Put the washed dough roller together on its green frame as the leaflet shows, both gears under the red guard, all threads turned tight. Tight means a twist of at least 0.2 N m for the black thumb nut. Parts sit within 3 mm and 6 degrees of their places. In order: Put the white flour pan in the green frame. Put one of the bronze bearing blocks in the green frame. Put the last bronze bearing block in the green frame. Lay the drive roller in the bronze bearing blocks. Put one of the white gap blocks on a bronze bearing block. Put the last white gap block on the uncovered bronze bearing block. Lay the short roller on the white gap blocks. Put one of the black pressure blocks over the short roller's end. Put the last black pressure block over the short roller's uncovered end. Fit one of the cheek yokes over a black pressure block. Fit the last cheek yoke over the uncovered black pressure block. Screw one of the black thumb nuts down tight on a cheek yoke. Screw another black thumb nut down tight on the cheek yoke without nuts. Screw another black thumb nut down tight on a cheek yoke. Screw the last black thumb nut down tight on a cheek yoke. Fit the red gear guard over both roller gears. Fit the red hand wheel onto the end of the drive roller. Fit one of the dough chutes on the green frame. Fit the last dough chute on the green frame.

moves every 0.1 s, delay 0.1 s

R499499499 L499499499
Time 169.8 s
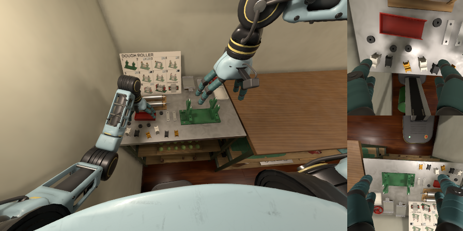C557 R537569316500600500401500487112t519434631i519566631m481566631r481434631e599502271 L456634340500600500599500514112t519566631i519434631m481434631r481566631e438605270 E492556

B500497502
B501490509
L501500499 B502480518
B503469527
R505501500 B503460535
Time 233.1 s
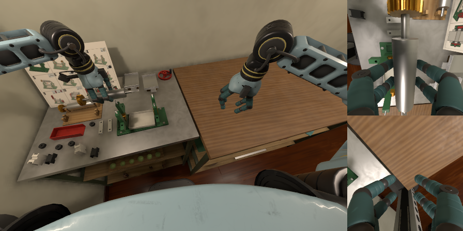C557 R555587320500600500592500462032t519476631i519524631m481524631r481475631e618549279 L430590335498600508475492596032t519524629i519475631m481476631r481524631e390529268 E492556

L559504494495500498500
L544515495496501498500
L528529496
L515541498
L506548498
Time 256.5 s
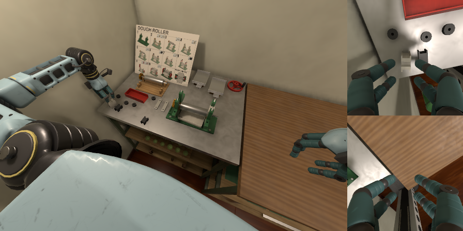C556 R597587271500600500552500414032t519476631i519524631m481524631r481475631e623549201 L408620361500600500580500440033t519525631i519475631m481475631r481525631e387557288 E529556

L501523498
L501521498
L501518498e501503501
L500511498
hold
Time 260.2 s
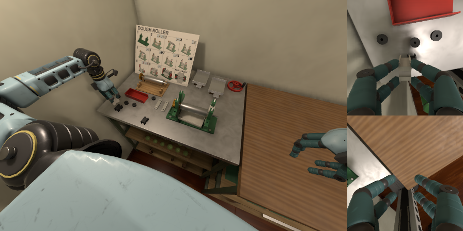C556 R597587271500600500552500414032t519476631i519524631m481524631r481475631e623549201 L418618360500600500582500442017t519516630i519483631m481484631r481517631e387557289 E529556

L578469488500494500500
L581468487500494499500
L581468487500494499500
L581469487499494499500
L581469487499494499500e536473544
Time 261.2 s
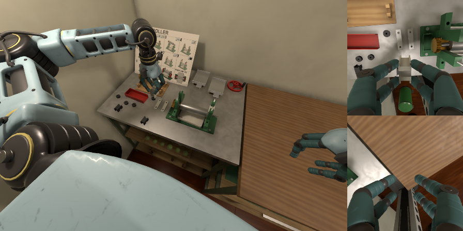C556 R596587270500600500552500414032t519476631i519524631m481524631r481475631e623549201 L480594351499600500590501456017t519516630i519483631m481484631r481517631e408541318 E529556

L572475488500494499500e560473523
L559484490500495499500
L545495492
L528507495500498499500
L514515497
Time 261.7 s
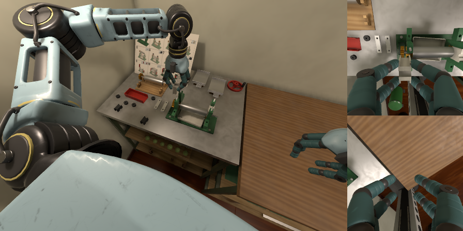C556 R596587270500600500552500414032t519476631i519524631m481524631r481475631e622549200 L505587348499600500592501462017t519516630i519483631m481484631r481517631e429531327 E529556

L505514498
hold
hold
L499501499t500487495
hold
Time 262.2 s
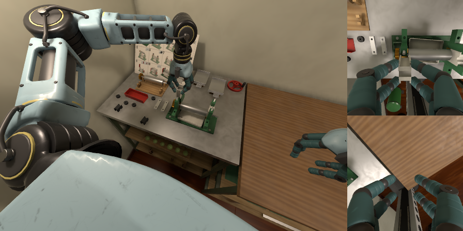C556 R596587270500600500552500414032t519476631i519524631m481524631r481475631e622549200 L507591347500600500593500463017t519516630i519483631m481484631r481517631e433532328 E529556

hold
hold
hold
hold
L498500500
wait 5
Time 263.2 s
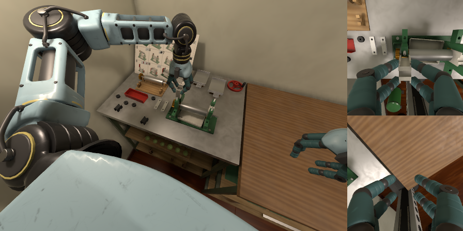C556 R596587270500600500552500414032t519476631i519524631m481524631r481475631e622549200 L507591347500600500593500462017t519516630i519483631m481484631r481517631e433532328 E529556

L498501499499502500500
L498502499499502501500
L498503500
L499504500
L499504500
L499505499
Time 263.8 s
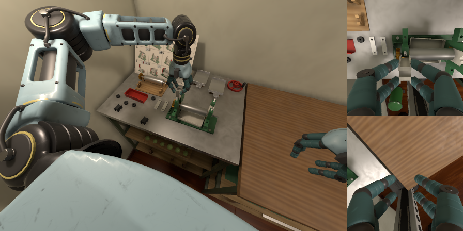C556 R596587270500600500552500414032t519476631i519524631m481524631r481475631e622549200 L507592348499600499592501461017t519516630i519483631m481484631r481517631e433533328 E529556

L499505499
hold
L499502499
hold
hold
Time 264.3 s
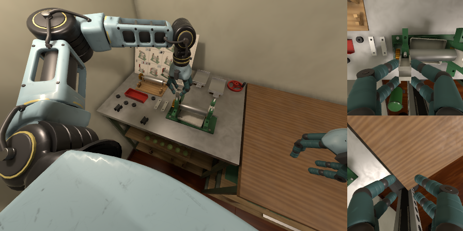C556 R596587270500600500552500414032t519476631i519524631m481524631r481475631e622549200 L506594348499600499592501461017t519516630i519483631m481484631r481517631e433533328 E529556

hold
L499511499
L499523499
L499533499
L499536499
L499531499
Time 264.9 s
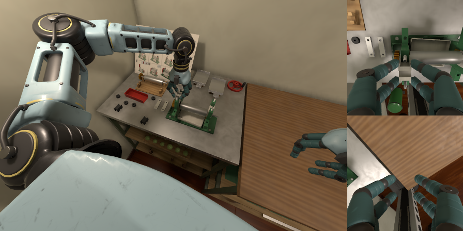C556 R596587270500600500552500414032t519476631i519524631m481524631r481475631e622549200 L507601348499600499592501461017t519516630i519483631m481484631r481517631e433536329 E529556

L499523499e503506502
L499513499
hold
hold
hold
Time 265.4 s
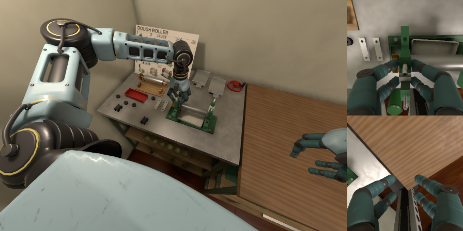C556 R596587270500600500552500414032t519476631i519524631m481524631r481475631e622549200 L506609347499600499592501461017t519516630i519483631m481484631r481517631e434538330 E529556

hold
Lt500494498i500512495m500513495r500488495
Lt500499500i500499500m500499500r500499500
Lt500502500i500498500m500498500r500502500
Lt500504500i500496500m500496500r500504500
Lt500506500i500495500m500494500r500506500
Lt500506500i500495500m500494500
Li500497500m500496500
hold
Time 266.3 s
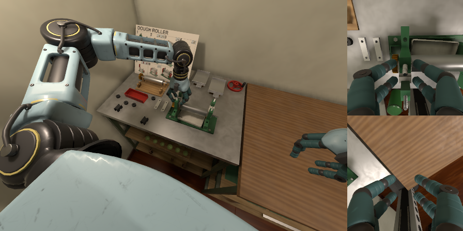C556 R596587270500600500552500414032t519476631i519524631m481524631r481475631e622549200 L506609347499600499592501461029t519523631i519477631m481477631r481523631e434538330 E529556

hold
hold
L499488499t500509501i500490500m500491500r500510500
L499475499
L498459500t500508500i500492500m500492500r500508500
L497451503500498499500
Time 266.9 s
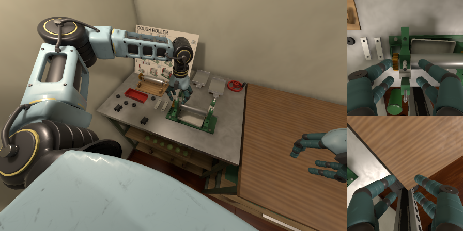C556 R596587270500600500552500414032t519476631i519524631m481524631r481475631e622549200 L506606347499600499592500461044t519531631i519470631m481470631r481530631e434537329 E529556

L491454511500492499500
L485463522501484498500
L476479535502475496500
L468495546503467494500e480503494
L462511554503461493500e479507494
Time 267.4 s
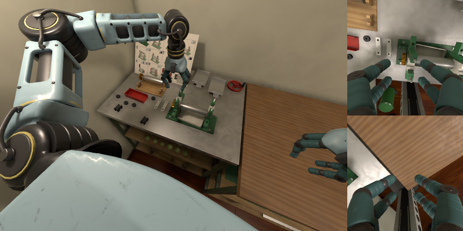C556 R596587270500600500552500414032t519476631i519524631m481524631r481475631e622549200 L502590355503600501598498478051t519534631i519467631m481467631r481533631e429534328 E529556

L459522559504458493500
L457529562504456493500
L457533563504455493500
L457534563505454493500
L457534563505454493500
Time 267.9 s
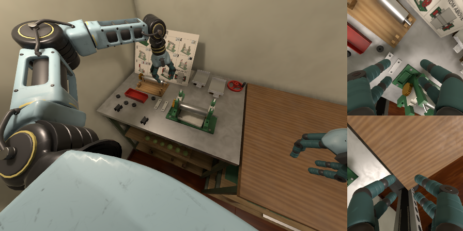C556 R596587270500600500552500414032t519476631i519524631m481524631r481475631e623549200 L486599379510599508593488535051t519534631i519467631m481467631r481533631e422538326 E529556

L457534563505454493500
L457534562505455493500
L461534557505458493500
L466533549505464494500
L475530536504473496500
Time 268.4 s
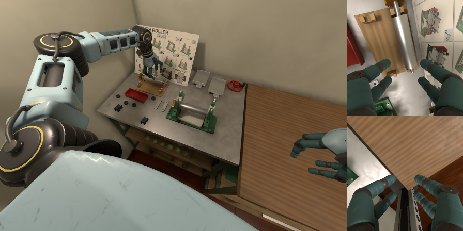C556 R596587270500600500552500414032t519476631i519524631m481524631r481475631e623549200 L470613404511598519555478581051t519534631i519467631m481467631r481533631e425545328 E529556

L484525523503482498500
L491517512503490499500
hold
hold
hold
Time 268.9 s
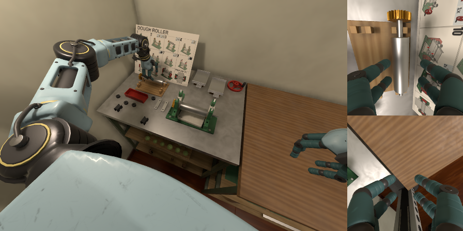C557 R596587270500600500552500414032t519476631i519524631m481524631r481475631e622549200 L465621412510597524536474590051t519534631i519467631m481467631r481533631e430550330 E529556

hold
hold
hold
L501499499
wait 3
L500506498
L500514498499500500500
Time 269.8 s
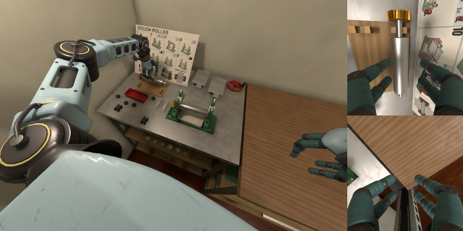C557 R596587270500600500552500414032t519476631i519524631m481524631r481475631e623549200 L465621412510596525536474589051t519534631i519467631m481467631r481533631e430550330 E529556

L500521497
L500523498
L500522498
L499518498
L499512498
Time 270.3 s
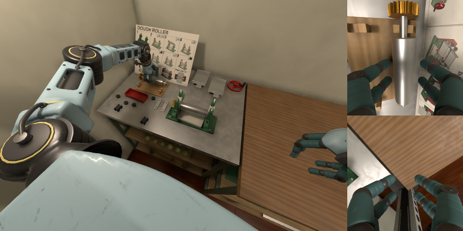C557 R596587270500600500552500414032t519476631i519524631m481524631r481475631e622549200 L465628412510597523536475590051t519534631i519467631m481467631r481533631e432554330 E529556

hold
hold
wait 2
Lt500495500i500505500m500505500r500495500
hold
Lt500495500i500505500m500505500r500495500
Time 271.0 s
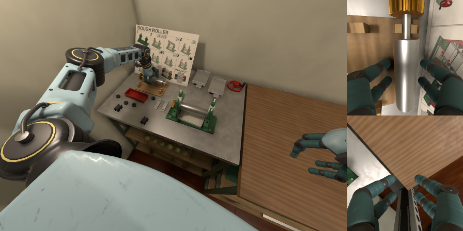C557 R596587270500600500552500414032t519476631i519524631m481524631r481475631e622549200 L465632412510597524536475590050t519533631i519467631m481467631r481533631e433555330 E529556

Lt500495500i500505500m500505500r500495500
Lt500495500i500505500m500505500r500495500
Lt500495500i500505500m500506500r500495500
Lt500501500i500501500m500506500r500500499
Lt500488497i500519495m500519494r500481494
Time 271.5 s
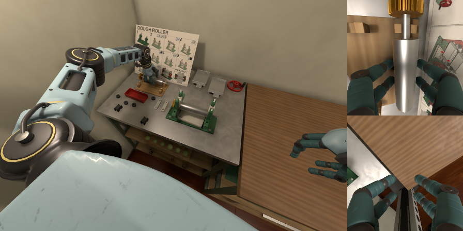C557 R596587270500600500552500414032t519476631i519524631m481524631r481475631e622549200 L465631412510597524536474590037t519527631i519474631m481474632r481527632e433555330 E529556

Lt500475490i500536483m500537482r500462482
Lt500465483i500547470m500547469r500451469
Lr500452470
Lt500468484
Lr500454471
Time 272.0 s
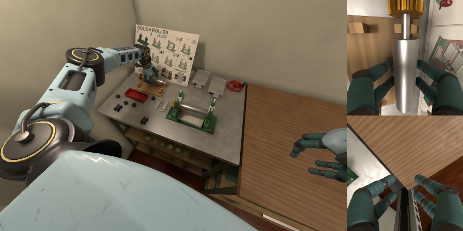C557 R596587270500600500552500414032t519476631i519524631m481524631r481475631e622549200 L465632412510597524536475590032t519524630i519476631m481476631r481524630e433555330 E529556

Lt500469485
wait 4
L500497498
hold
hold
hold
L500484498
L501472497e495485499
L506460491500500500500e491478498
L513454481499500501500
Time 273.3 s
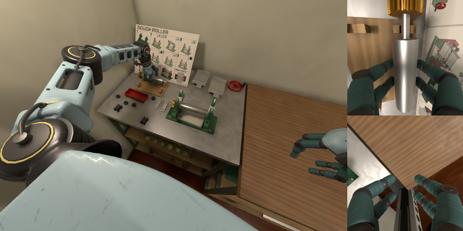C557 R596587270500600500552500414032t519476631i519524631m481524631r481475631e623549199 L465629411510597524536475590032t519524630i519476631m481476631r481524630e432553329 E529556

L524456469497500501500
L533459458496500502500
L539462451495500502500
L542463447495500502500
L543464446495500502500
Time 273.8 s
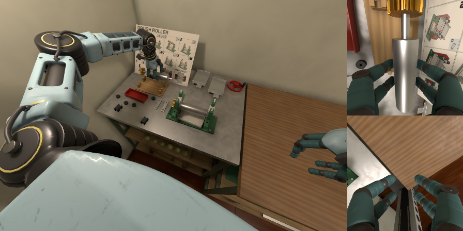C557 R596587270500600500552500414032t519476631i519524631m481524631r481475631e623549200 L476612398508598520536479591032t519524630i519476631m481476631r481524630e426544327 E529556

L544464445494500502500e506481499
L544464445494500502500e511481501
L544464445494500502500e514480501
L544465446494501502500i500547469m500547468e518481502
L544466446494501502500e523481503
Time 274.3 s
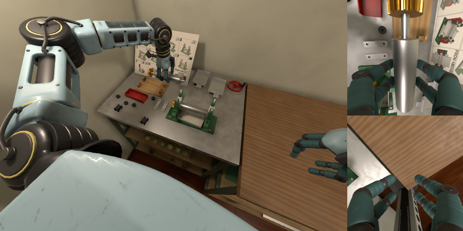C557 R596587270500600500552500414032t519476631i519524631m481524631r481475631e622549200 L491601380505599514536485592032t519524630i519476631m481476631r481524630e426537327 E529556

L543470446494500502500e525483503
L543476445494500502500e527484503
L545483444494500502500e531488504
L545490443494500502500e535489504
L544497445494500502500e537491503
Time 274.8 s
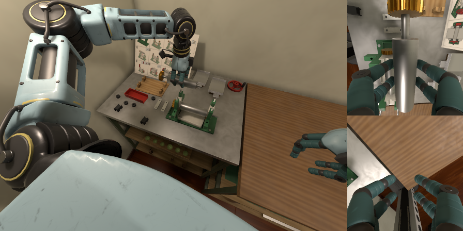C557 R596587270500600500552500414032t519476631i519524631m481524631r481475631e622549200 L508590359502600507537493593032t519524630i519476631m481476631r481524630e435530328 E529556

L540503449495500502500
L530513461496500501500
L519523473
L510527485
L503526493
